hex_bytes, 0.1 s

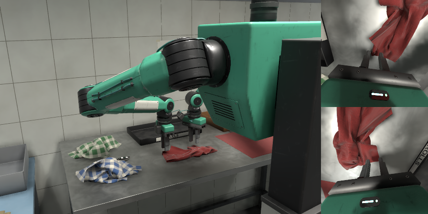R 155 527 1258, 1 100 -1, -74 1 67, 26. L 9 526 1181, 1 100 1, 39 1 -92, 26. Base. Camera 567, -1 27 96, 100 3 0

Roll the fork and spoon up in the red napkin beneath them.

8078028498017FF7F5C337FE7F38457FE801830C38800800800
